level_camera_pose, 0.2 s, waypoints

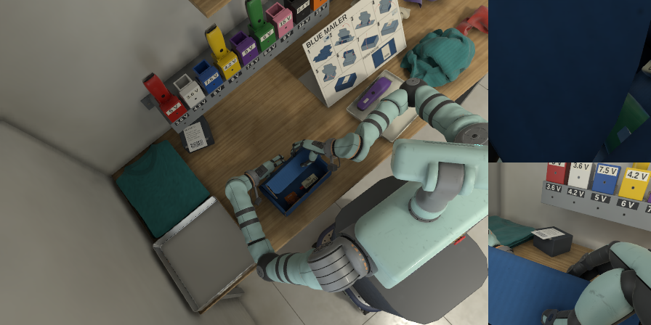R -25 1090 401, -56 78 -29, -65 -20 74, 32, tips 15 19 104, 18 63 106, 4 64 105. L -108 1221 424, 40 85 35, -64 53 -56, 53, tips 12 -6 105, 18 -72 106, 4 -72 105. Base. Camera 1268, -18 92 34, 98 19 0
R494772350444578471435480574032t500500500i500500500m500500500 L473805356540585535436553444053t500500500i500500500m500500500 B500500500

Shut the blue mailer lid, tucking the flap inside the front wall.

R497777346435574482439463570045t496490500i500504500m500502500 Lt500500499m500499500
